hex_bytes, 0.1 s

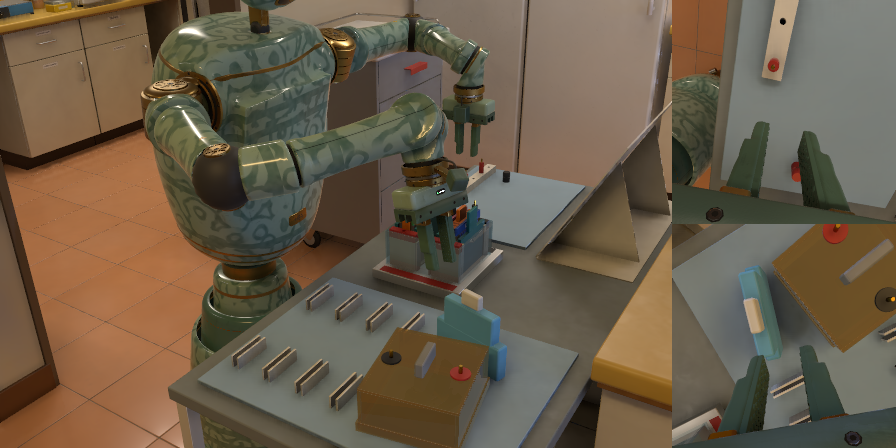R 135 535 981, 15 97 -19, -78 -1 -63, 27. L 278 591 1606, 0 100 -1, 81 0 -58, 26. Base. Camera 725, -2 43 90, 100 5 0

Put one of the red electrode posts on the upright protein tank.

800800800800800800C1187B7B78847F4807801BD9800800800
